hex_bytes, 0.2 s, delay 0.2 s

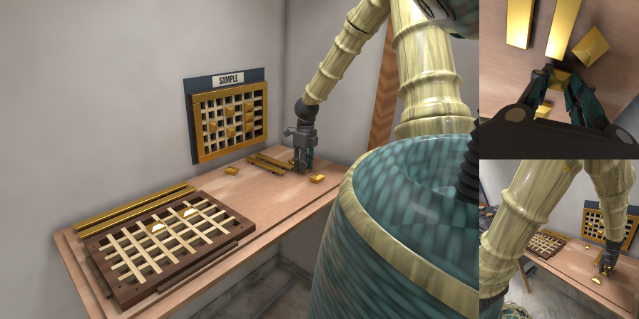R 234 490 1020, 0 100 0, 74 -1 67, 33. Camera 533, -1 41 91, 100 3 0

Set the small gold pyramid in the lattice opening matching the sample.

8067C86EE800800800FF3
